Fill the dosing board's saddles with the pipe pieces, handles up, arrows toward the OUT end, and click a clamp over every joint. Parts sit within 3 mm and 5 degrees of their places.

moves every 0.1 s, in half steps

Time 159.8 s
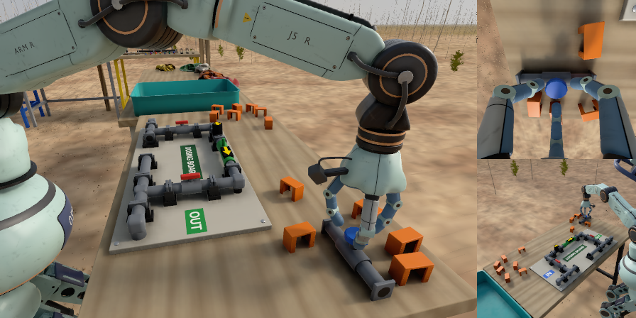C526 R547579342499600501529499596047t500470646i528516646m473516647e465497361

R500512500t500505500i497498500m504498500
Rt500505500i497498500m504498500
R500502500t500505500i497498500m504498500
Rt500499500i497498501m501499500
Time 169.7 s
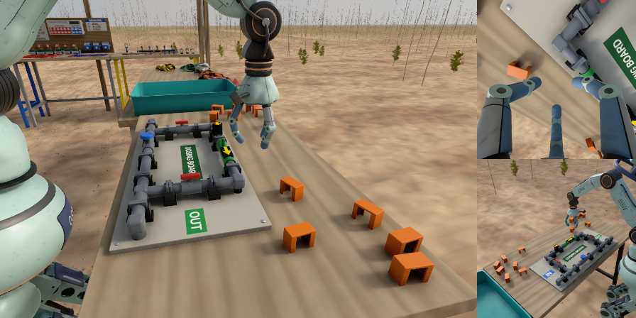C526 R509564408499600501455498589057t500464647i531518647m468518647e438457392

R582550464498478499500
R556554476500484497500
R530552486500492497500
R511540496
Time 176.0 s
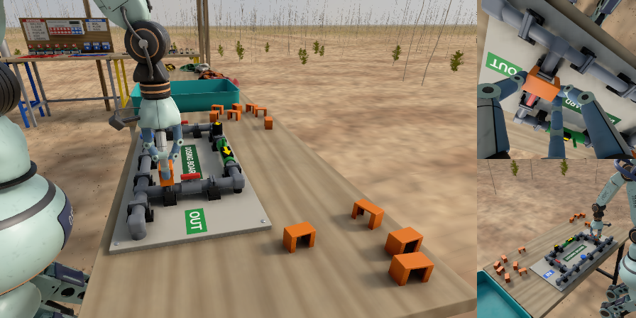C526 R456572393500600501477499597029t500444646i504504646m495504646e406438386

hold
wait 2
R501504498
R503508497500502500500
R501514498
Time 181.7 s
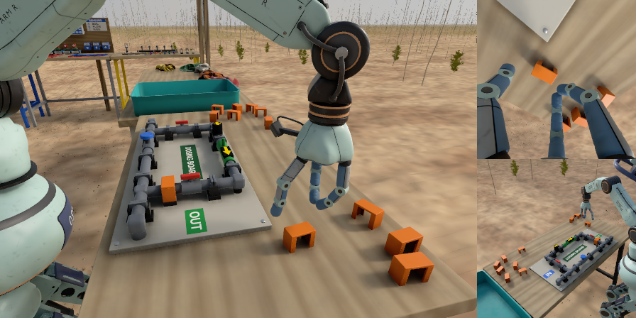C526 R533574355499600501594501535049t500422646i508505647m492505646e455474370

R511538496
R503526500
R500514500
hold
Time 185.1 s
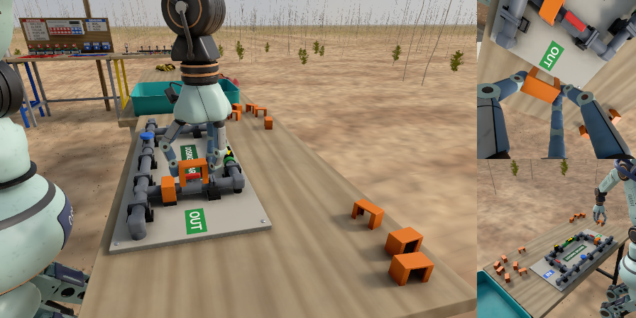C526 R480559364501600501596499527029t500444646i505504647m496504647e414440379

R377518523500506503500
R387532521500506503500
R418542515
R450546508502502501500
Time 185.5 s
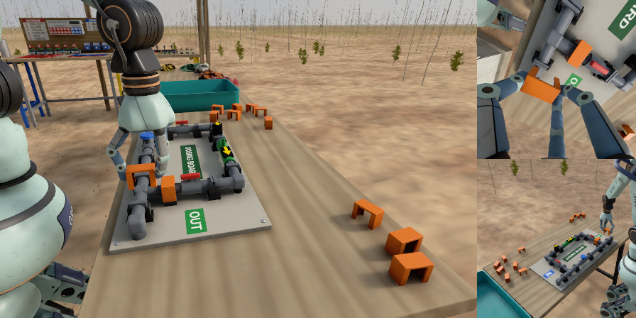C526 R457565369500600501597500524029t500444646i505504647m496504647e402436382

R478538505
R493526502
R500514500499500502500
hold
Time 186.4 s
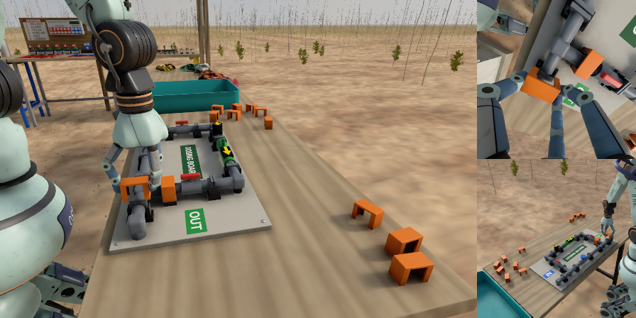C526 R454572369500600501597500523029t500444646i505504647m496504647e406437381

R497518500
R498518499
R500522500498500499500
R500526500
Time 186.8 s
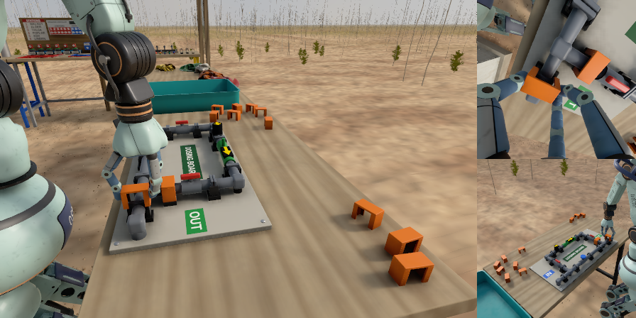C526 R453576369500600501598499522029t500444646i505504647m496504647e410439381

R502532501
R500536500
R500538500
R500536500
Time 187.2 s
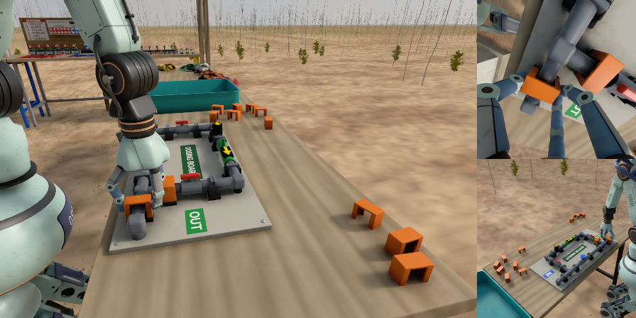C526 R453583369501600500598499522029t500444646i505504647m496504647e417441380

R500534500m541475450
Ri458475450
R500520503
R500506503
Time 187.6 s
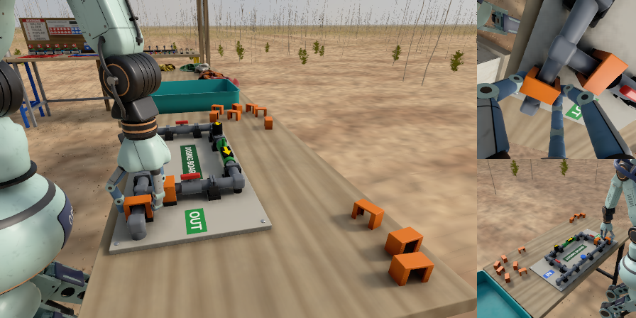C526 R453583369499600499598501522029t500444645i505504647m496504646e418442380

R499504502
hold
hold
Rt500523498i469481470m530481471
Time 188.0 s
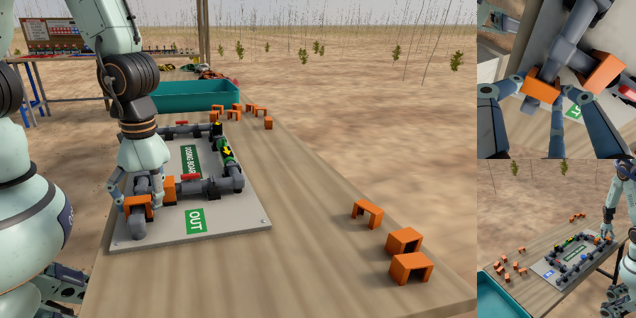C526 R453583369500600500598500522029t500444645i505504647m496504646e417442380

Rt500486500i503501499m496501500
Rt500484500i504501500
Rt500483499m496502500
Rt500488499
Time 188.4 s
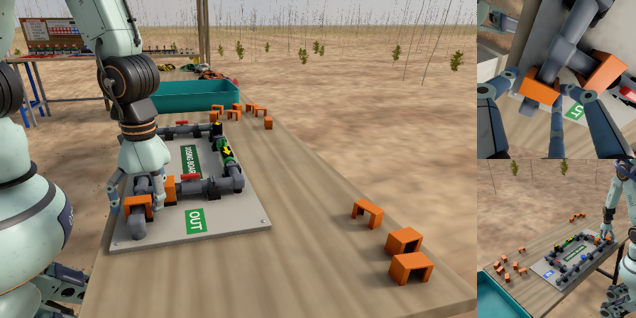C526 R453584369501600500598499522045t500427645i508505647m493505646e418442380

Rt500492500m497500500
Rt500494500i502499500m496499501
Rm496498501
Rt500499500m497497501
Ri503498500m499497501
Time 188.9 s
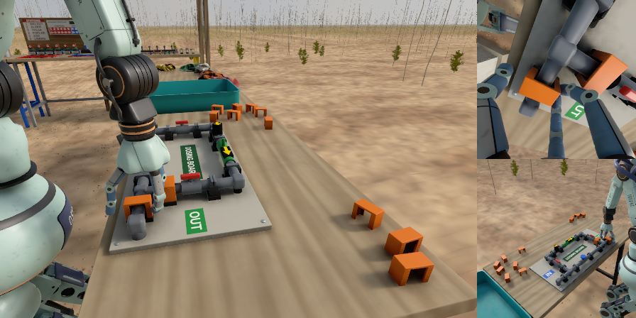C526 R454584369501600500598499522052t500420645i508505646m490505648e418442380

Ri503497500m501497500
hold
R499500502
R502498501
R503494503
R503484503i499501501m502501499
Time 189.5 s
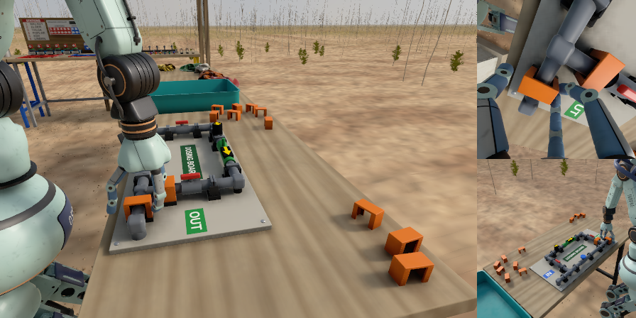C526 R454583369501600501598499522051t500420645i510503646m490503647e417442380

R502472501i498503501m503503497
R500460500m502502499
R498454499t500501501i499501500m500501500
R500454500i500499499m499499501
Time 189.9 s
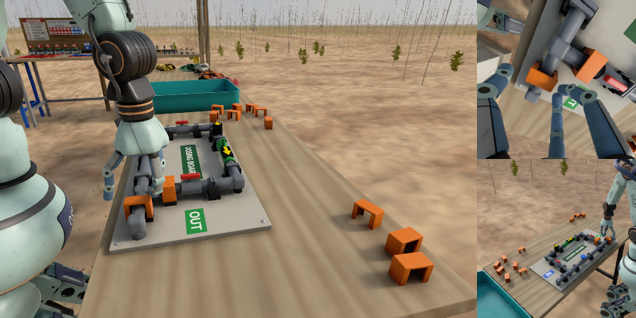C526 R454574369501600500598499522050t500420646i508506647m492506646e409438381

R500460500t500501501
R500472500t500501501
R500484500
hold
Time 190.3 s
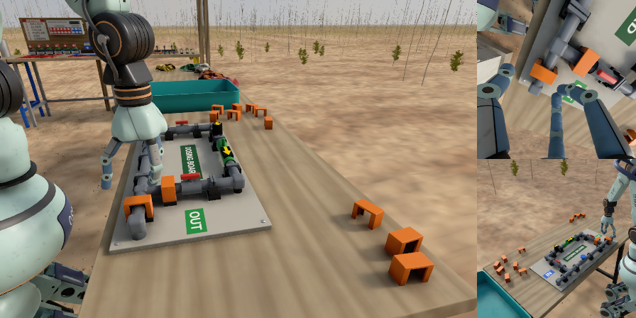C526 R454569369501600500598499522049t500421647i508505646m492505646e403436382

hold
R500500500
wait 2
B502496500
B506488500
B511480501
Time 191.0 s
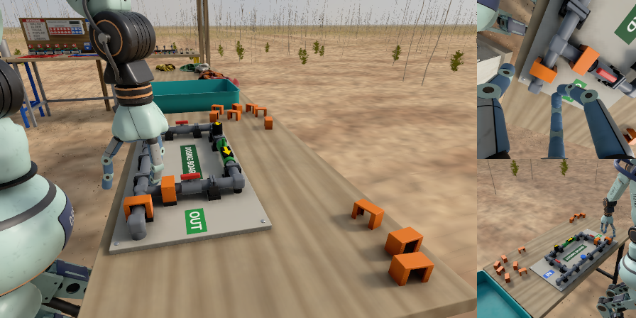C526 R455568368501600500598499522049t500421647i508505646m492505646e404436380

B514474501
B515470501
B515471500
B513475500
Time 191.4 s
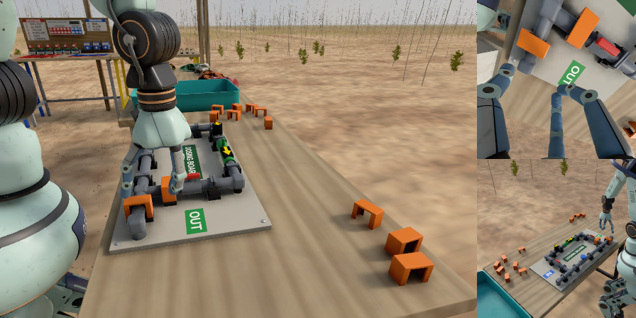C526 R468569361501600501597499522049t500421647i508505646m492505646e416436373

B510481500
B506488501
hold
hold
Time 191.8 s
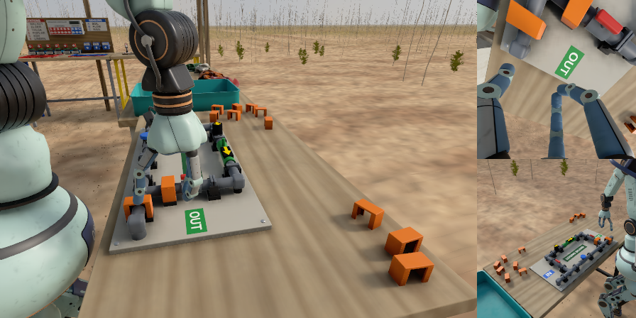C526 R473569357501600501597499522049t500421647i508505646m492505646e421436369

hold
hold
hold
hold
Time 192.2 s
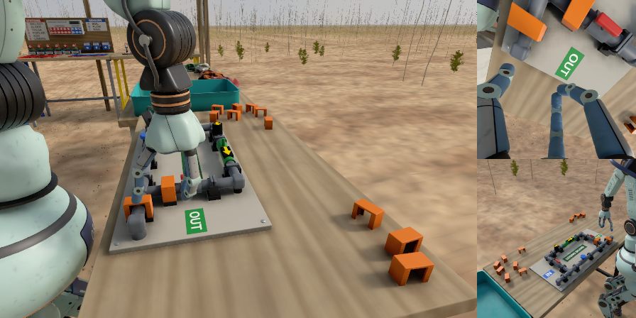C526 R473569357501600500597499522049t500421647i508505646m492505646e421436370

hold
R502496501
R507492501500502500500
R513480500500508500500
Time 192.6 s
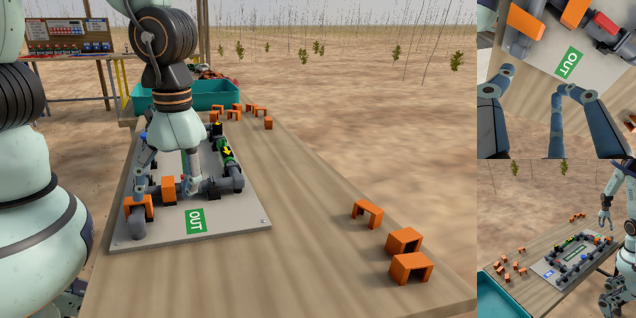C526 R474567357501600500598499521049t500421647i508505646m492505646e421436370

R521470497500518500500
R538466495500536500500
R555468493500552500500
R567474491502564501500
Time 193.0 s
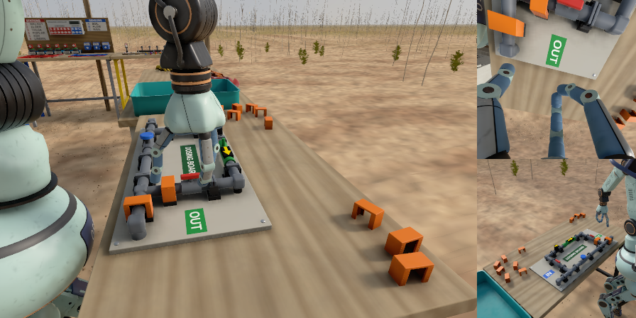C526 R481561356501600500600499497049t500421647i508505646m492505646e421436369

R573480490502570501500
R574486489500572500500
R574490489500570500500
R574492489501570498500
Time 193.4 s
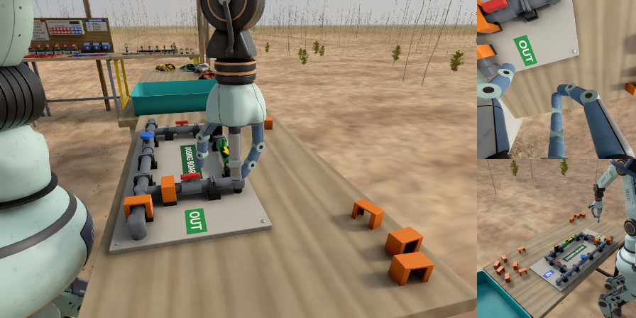C526 R499557354500600500581500441049t500421647i508505646m492505646e431439368

R576496490501572498500
R573498490500572500500
R573500490500572500500
R576502490501572498500
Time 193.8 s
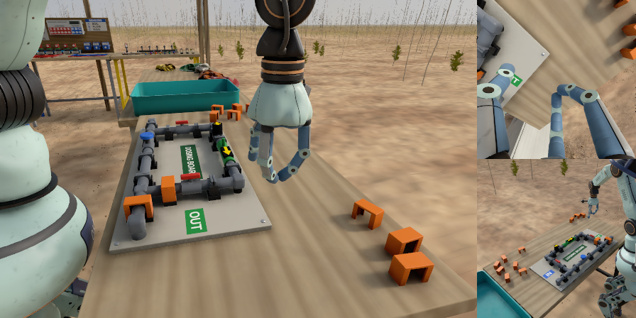C526 R514557352500600500544501410049t500421647i508505646m492505646e443445366

R574504489501572498500
R574504489500572500500
R574508492500572500500
R574510492498570499500
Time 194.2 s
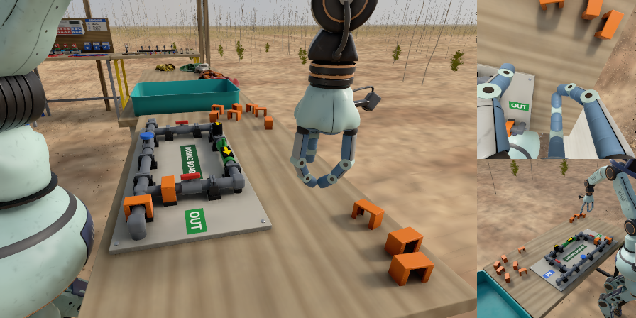C526 R532558349499600501485501401049t500421647i508505646m492505646e455453363

R574512489498572499500
R573516490501570498500
R573520490501570498500
R574524489498572499500
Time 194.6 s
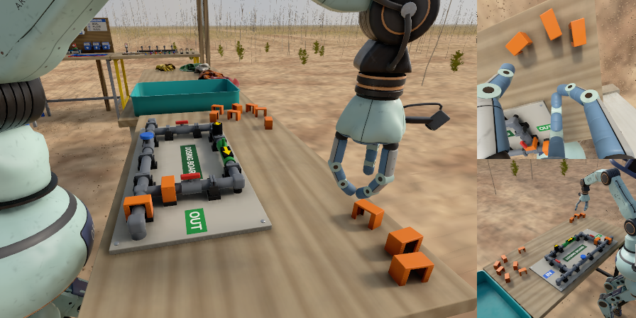C526 R546561347500600501442500418049t500421647i508505646m492505646e467465360

R573530490498570499500
R567540491500564500500
R562548491501558498500
R545552493500542497500
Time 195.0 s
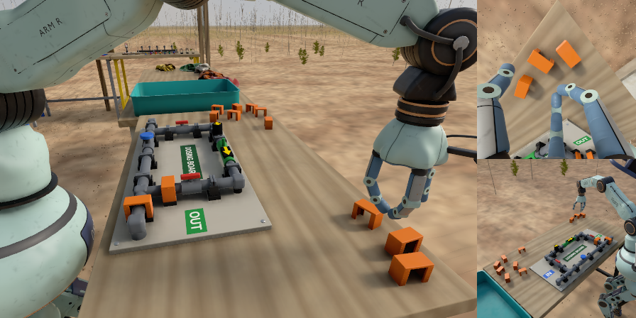C526 R561570345499600501411500455049t500421647i508505646m492505646e479483357

R524550496498524499500
R510538500
R503526500501502498500
R500512500
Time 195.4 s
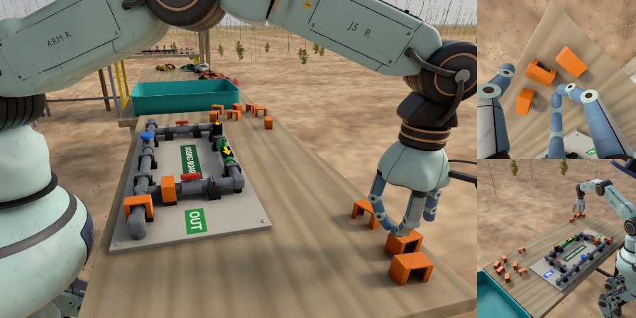C526 R564579345500600501406500465049t500421647i508505646m492505646e482490357

R500504500
hold
R500502500
hold
hold
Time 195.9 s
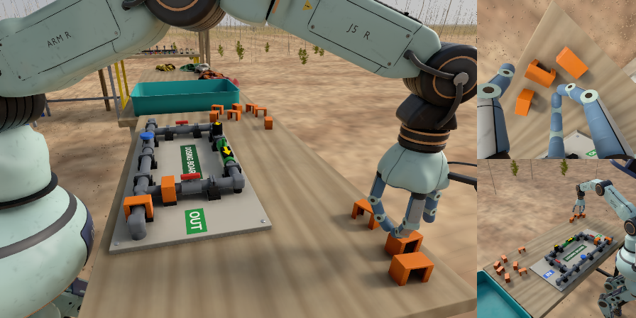C526 R564579345500600501406500465049t500421647i508505646m492505646e482490357

R500510500499500502500
R500520503
R500528503
R502532501
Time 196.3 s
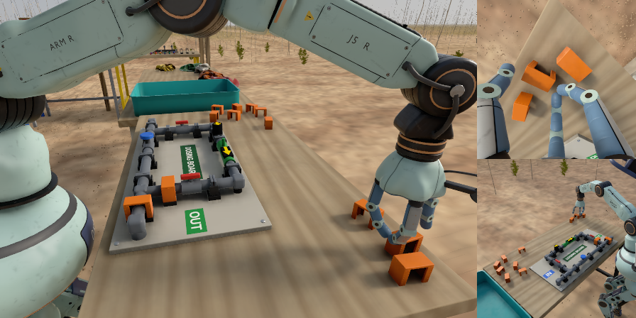C526 R564584345499600500406499465049t500421647i508505646m492505646e483492357

R504530501
R507524504
R506512502
hold
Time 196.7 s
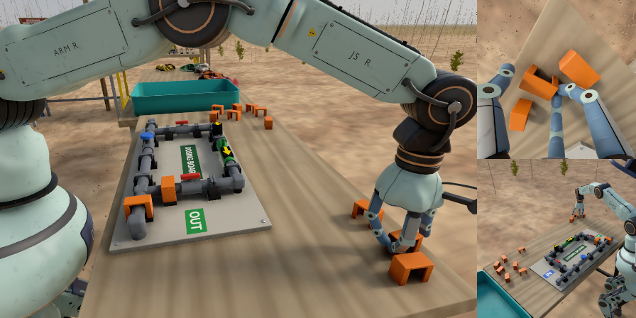C526 R565588345499600500406499465049t500421647i508505646m492505646e484496357

hold
R500500500
Rt500509500i496498500m504498500
Rt500516500
Rt500515500i496497500m504498500
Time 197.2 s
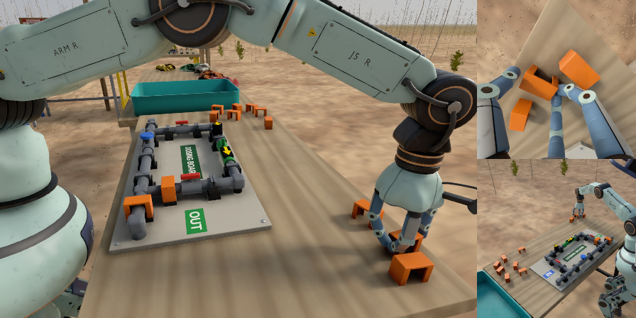C526 R565588345499600500406499465039t500433647i507504647m493504647e484496357

Rt500513500
Rt500511500
R500496500t500512500i490495494m510495494
R500490500t500527497i473484478m527484478
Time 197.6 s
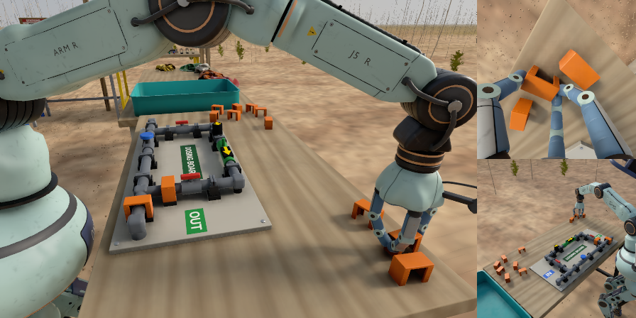C526 R565587345499600500406499465033t500441647i506504648m494504648e484496357

R497472503499496502500t500542490i461477457m539477457
R491454508500490500500t500547488i459476450m541476450
R479438522500474500500t500547487i459475450m542475450
R468432533500458500500
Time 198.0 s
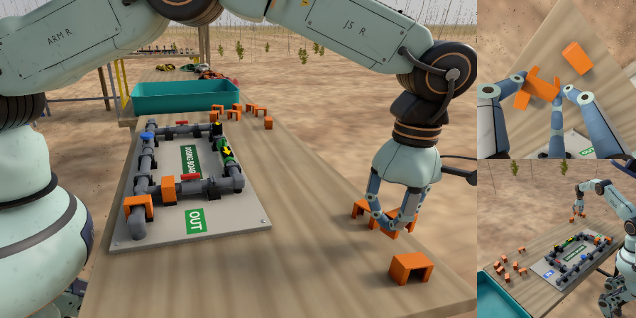C526 R562577348499600500412499452029t500444646i505504647m495504647e481488359

R457438542500444500500
R449448549500434500500
R448460553500430503500
R448466553500430503500i459475450
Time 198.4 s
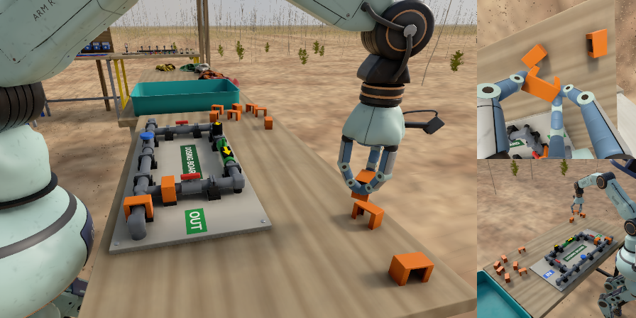C526 R552566359499600500445499416029t500444646i505504647m495504647e472472365

R448474553502430501500
R447478552502430501500
R445482553502428501500
R447484555500428500500
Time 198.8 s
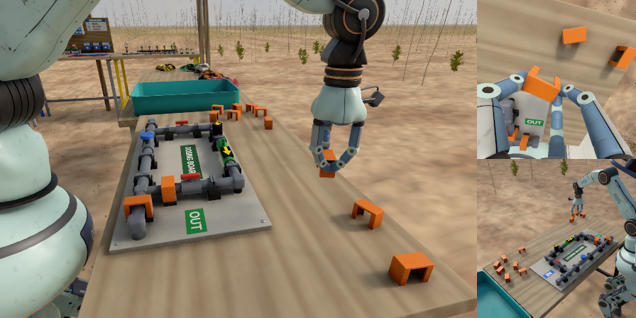C526 R540562371500600500496500400029t500444646i505504647m495504647e463461370

R447486555500428500500
R444490555502426501500
R445494553502428501500
R447494555500428500500
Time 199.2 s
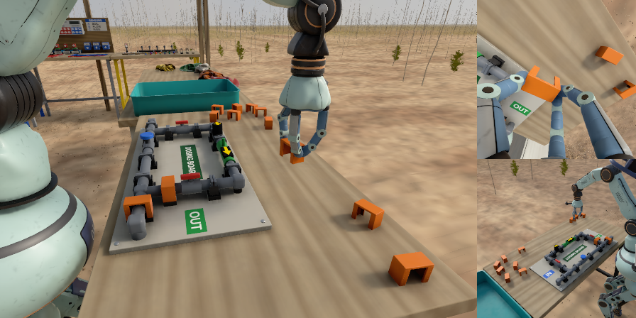C526 R528560383500600500549500413029t500444646i505504647m495504647e454454375

R447496555500428500500
R445500553500428503500
R445504553500428503500
R447506555502428501500
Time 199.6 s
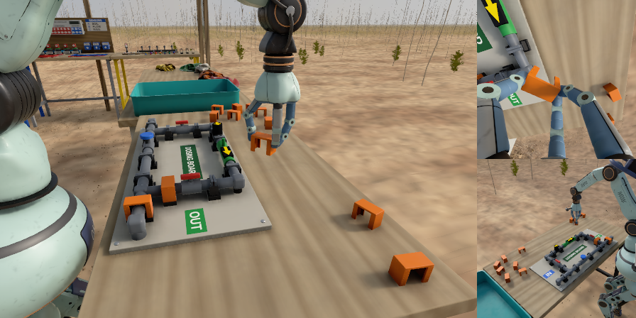C526 R516560395500600500587500452029t500444646i505504647m495504647e446449379

R447508555502428501500
R448514553500428500500
R449520552500430500500
R452528549502436501500
